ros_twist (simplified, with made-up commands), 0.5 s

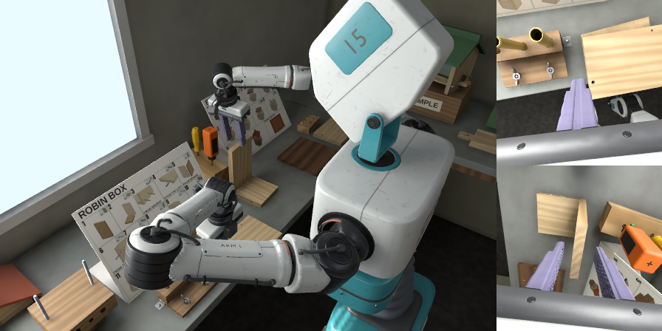R 594 -191 228, 0 -21 -98, 100 2 0, 50. L 386 154 121, 12 -11 -99, -5 -99 10, 0. Base. Camera -112 703 985, 47 -64 -61, -81 -58 -1

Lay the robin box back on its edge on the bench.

right_twist: {linear: {x: -0.001, y: -0.011, z: -0.067}, angular: {x: 0.00, y: 0.00, z: 0.02}}
right_gripper: {position: 0.050}
left_twist: {linear: {x: 0.000, y: 0.000, z: 0.000}, angular: {x: 0.00, y: 0.00, z: 0.00}}
left_gripper: {position: 0.000}
cmd_vel: {linear: {x: 0.000, y: 0.000}, angular: {z: 0.000}}
